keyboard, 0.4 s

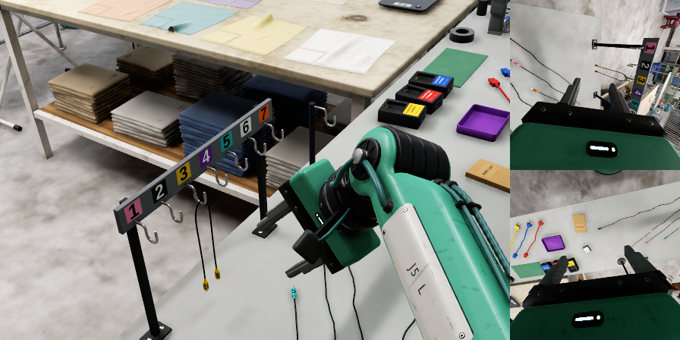R 390 351 932, 0 100 0, -58 0 -81, 110. L 5 479 535, -54 76 37, -49 -64 59, 55. Camera 1529, -3 57 82, 100 6 0

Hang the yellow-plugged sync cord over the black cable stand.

L> a31 f28 w46 k15 e23 j28
